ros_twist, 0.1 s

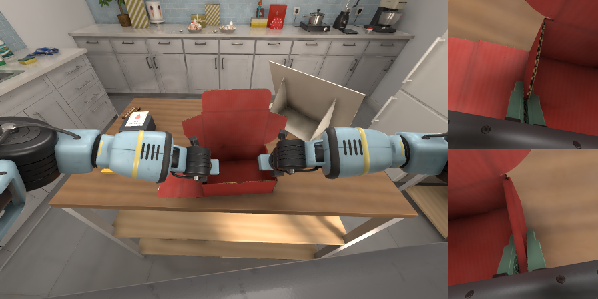R 514 -215 40, 50 -2 -86, -6 -100 -2, 11. L 530 24 23, 50 -3 -87, -5 -100 0, 2. Base. Head -7 46. Camera 147 -9 533, 69 -8 -72, -11 -99 0

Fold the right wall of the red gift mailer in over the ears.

right_twist: {linear: {x: 0.000, y: 0.000, z: 0.000}, angular: {x: 0.00, y: 0.00, z: 0.00}}
right_gripper: {position: 0.008}
left_twist: {linear: {x: 0.000, y: 0.000, z: 0.000}, angular: {x: 0.00, y: 0.00, z: 0.00}}
left_gripper: {position: 0.000}
cmd_vel: {linear: {x: 0.000, y: 0.000}, angular: {z: 0.00}}
head: {pan: 0.00, tilt: 0.00}
